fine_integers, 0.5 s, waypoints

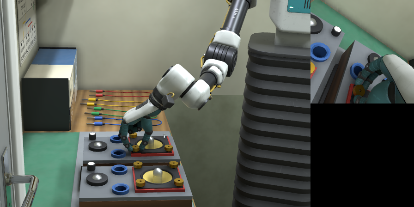R 561 -421 131, 0 0 -100, 18 -98 0, 14, tips 13 32 124, 24 61 124, 6 61 124, -10 41 57, -21 40 52. Base. Camera 1743 -96 697, -92 -21 -34, -24 97 4
56085,-42116,13066,31271,2773,-36,1408,1288,3190,12368,2404,6098,12435,612,6098,12443,-1014,4076,5748,-2139,4049,5169,0,0,0

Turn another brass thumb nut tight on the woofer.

56034,-42295,13124,31284,2791,-69,2412,1230,2648,12380,2427,6481,12452,613,6584,12466,-1016,3980,5745,-2125,4020,5287,-7,0,-2
